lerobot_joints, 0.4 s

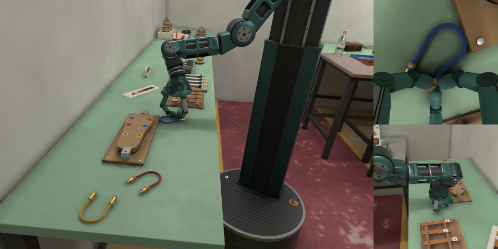R joints 54 26 54 36 -97 66, 373 -290 1, 0 0 -100, -50 -87 0, 11, tips 0 -14 137, 11 7 136, -12 7 136. Torso joints 764. Base. Camera 1186 183 458, -78 -41 -46, -49 87 6
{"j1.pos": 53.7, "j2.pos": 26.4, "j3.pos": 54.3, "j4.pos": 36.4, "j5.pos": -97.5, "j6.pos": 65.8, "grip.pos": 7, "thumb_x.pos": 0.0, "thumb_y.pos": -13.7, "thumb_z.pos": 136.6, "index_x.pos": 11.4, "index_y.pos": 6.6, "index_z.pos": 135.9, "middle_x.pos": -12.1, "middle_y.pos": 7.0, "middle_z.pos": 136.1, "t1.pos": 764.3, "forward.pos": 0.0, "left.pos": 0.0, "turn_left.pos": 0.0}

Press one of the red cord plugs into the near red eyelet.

{"j1.pos": 53.4, "j2.pos": 30.7, "j3.pos": 47.1, "j4.pos": 31.2, "j5.pos": -100.4, "j6.pos": 54.9, "grip.pos": 0, "thumb_x.pos": 0.0, "thumb_y.pos": -7.1, "thumb_z.pos": 132.7, "index_x.pos": 4.1, "index_y.pos": 2.0, "index_z.pos": 130.4, "middle_x.pos": -4.3, "middle_y.pos": 2.1, "middle_z.pos": 130.1, "t1.pos": 764.3, "forward.pos": 0.0, "left.pos": 0.0, "turn_left.pos": 0.0}
